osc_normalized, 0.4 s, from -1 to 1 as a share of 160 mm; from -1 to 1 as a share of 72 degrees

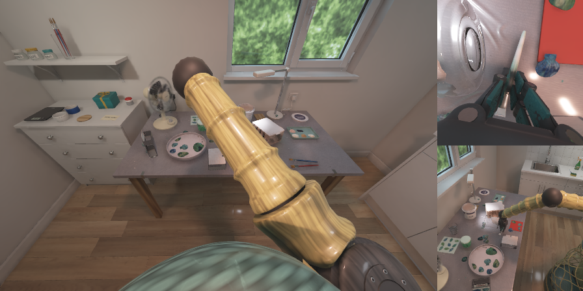R 775 -450 786, -6 -19 -98, -81 58 -6, 13. Base. Head -24 42. Camera 127 -35 1488, 68 -30 -67, -41 -91 0

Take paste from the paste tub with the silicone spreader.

[-0.003, 0.001, -0.071, 0.000, 0.000, 0.000, 1.00, 0.000, 0.000, 0.000, 0.000, 0.000]
